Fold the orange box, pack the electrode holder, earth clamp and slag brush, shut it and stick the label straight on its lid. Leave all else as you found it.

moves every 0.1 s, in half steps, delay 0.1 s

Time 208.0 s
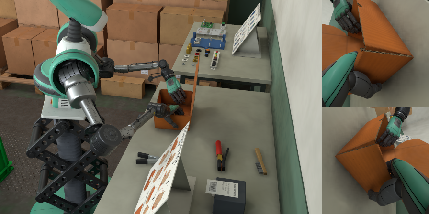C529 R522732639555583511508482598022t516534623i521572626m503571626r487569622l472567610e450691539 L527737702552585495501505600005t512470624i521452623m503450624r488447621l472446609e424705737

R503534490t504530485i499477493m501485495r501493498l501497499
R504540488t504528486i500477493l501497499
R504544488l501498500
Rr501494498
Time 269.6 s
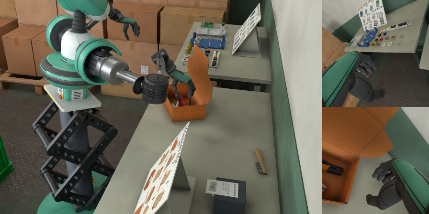C529 R528698651505600495600494499043t515518624i521576625m504576625r488576621l473579609e495651568 L458673786516598509418518446047t515484624i521422625m504422625r488422622l472420609e363682769

R503502500
hold
hold
hold
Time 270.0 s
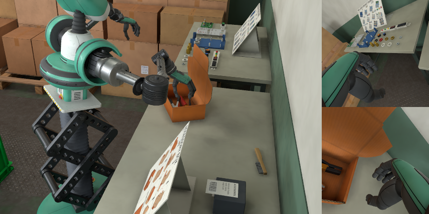C529 R528699651505600495600495499043t515518624i521576625m504576625r488576621l473579609e495651568 L459673785515598509418518446047t515484624i521422625m504422625r488422622l472420609e363682769

hold
R506502495t500499500i500501500r500501500l500501500
R536506470t500494500i500506500m500506500r500507500l500506500
R569510440t500488500i500512500m500512500r500513500l500512499
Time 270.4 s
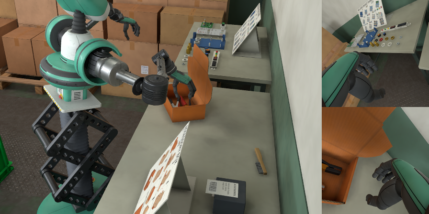C529 R531699648505600495600495499046t515516624i521577625m504577625r488578621l473580609e493651566 L459673785515598509418518446047t515484624i521422625m504422625r488422622l472420609e363682769

R585512422t500484500i500516500m500516500r500517500l500514498
R588512416t500482500i500518500m500518500r500515500l500514496
R589510417t501482499i500515500m500518500r500514500l499513494
R589510420t501486499i500510500m500514500r500513500
